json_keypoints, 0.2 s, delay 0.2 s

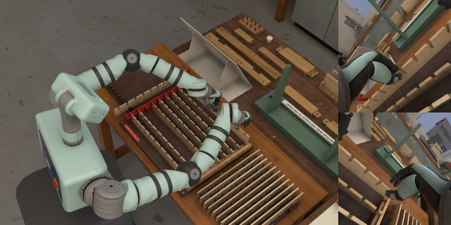R 708 -68 115, 0 0 -100, 99 17 0, 20, tips 12 23 104, 18 55 105, 3 55 105. L 678 99 87, 0 0 -100, -98 -19 0, 2, tips 13 -32 104, 18 -46 106, 4 -46 105. Base. Camera -51 -904 1585, 28 55 -78, 89 -46 0
{"right": {"points": [708.0, -68.3, 234.6, 688.6, -71.6, 114.6, 727.7, -64.9, 114.7], "thumb": [12.2, 23.1, 104.5], "index": [17.8, 55.2, 104.9], "middle": [3.0, 55.3, 104.9]}, "left": {"points": [677.9, 98.8, 207.5, 667.6, 97.1, 87.4, 688.8, 101.2, 87.5], "thumb": [13.5, -32.1, 104.3], "index": [17.6, -46.2, 105.7], "middle": [3.6, -46.3, 104.9]}, "base": [0.0, 0.0, 0.000]}

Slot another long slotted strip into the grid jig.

{"right": {"points": [708.8, -69.8, 215.4, 688.5, -72.4, 95.5, 727.8, -65.6, 95.3], "thumb": [12.2, 22.4, 104.5], "index": [17.8, 55.3, 104.9], "middle": [3.0, 55.4, 104.8]}, "left": {"points": [672.6, 102.3, 204.1, 668.0, 98.3, 83.8, 687.7, 101.2, 84.7], "thumb": [14.9, -42.8, 100.1], "index": [17.1, -38.8, 103.0], "middle": [3.8, -42.7, 103.3]}, "base": [0.1, -0.1, 0.000]}
